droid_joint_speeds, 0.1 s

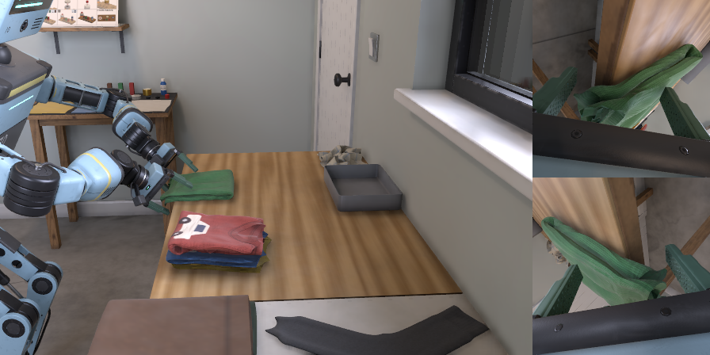R joints 99 36 -92 108 -158 51 -5, 594 -61 6, 70 37 -61, -66 0 -75, 99. L joints 96 37 -88 108 -158 52 -8, 598 76 5, 71 -35 -62, 66 2 75, 99. Torso joints 362. Base. Camera 788 -1458 602, 5 93 -36, 100 -5 0

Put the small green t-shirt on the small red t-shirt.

[0.01, -0.01, 0.00, 0.00, 0.02, 0.01, -0.01, 0.18, 0.01, 0.01, 0.01, 0.02, 0.02, 0.02, -0.01, 0.18, 0.000, 0.000, 0.000, 0.00]
